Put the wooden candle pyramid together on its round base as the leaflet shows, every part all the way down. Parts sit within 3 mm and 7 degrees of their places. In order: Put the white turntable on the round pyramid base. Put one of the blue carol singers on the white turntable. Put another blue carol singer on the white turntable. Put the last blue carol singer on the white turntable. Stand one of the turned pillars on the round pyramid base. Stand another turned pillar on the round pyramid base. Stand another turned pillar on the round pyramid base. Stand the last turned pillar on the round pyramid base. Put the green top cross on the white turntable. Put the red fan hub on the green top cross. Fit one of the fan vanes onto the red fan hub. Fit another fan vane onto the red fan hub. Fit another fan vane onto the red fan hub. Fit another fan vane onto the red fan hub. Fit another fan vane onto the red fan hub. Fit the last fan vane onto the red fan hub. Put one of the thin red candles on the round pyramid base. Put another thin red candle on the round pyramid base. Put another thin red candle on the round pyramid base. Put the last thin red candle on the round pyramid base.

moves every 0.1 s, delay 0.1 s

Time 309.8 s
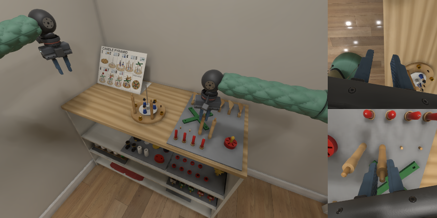C540 R545626382500600500401500516018e652569315 L375583419500600500563500578031e320553307 E511540

R475479521500510500500e472490527
R464485531500518500500
R456487537500524500500
R455487538501527500500
R454486538501529500500e446495535
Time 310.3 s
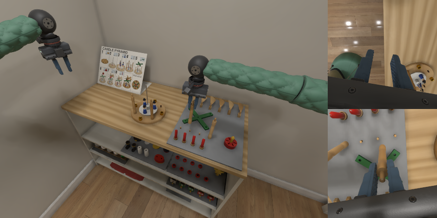C540 R528617397500600499411501545018e632565331 L375583419500600500563500578031e320553306 E511540

R453485539501530500500e441496534
R454485538501529500500e439498531
R454486539501530500500e437497528
R454486540502530500500e434495526
R454486539502529500500e433493522
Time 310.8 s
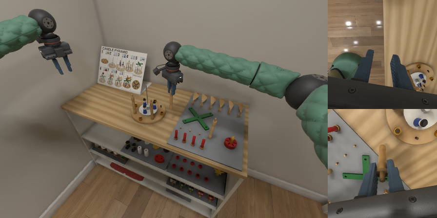C540 R502611419500600498448501586018e602561346 L375583418500600500563500578031e320553306 E511540

R453486539501530500500e428493519
R453485539501530500500e424493515
R455487539502530500500e418494513
R456490537502530500500e415492508
R463501531501529500500
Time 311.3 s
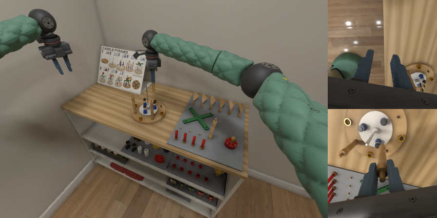C540 R477604441500600499502501600018e565556353 L376583418500600500563500578031e321553306 E511540

R471512525502528500500
R483525516502521500500
R490533509501514500500
R497533504501507500500
R500527499
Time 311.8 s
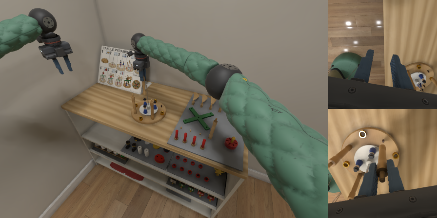C540 R464616452500600499541501591018e545562352 L376583418500600500563500578031e321553306 E511540

R502518498
R501511498
hold
hold
R501498498
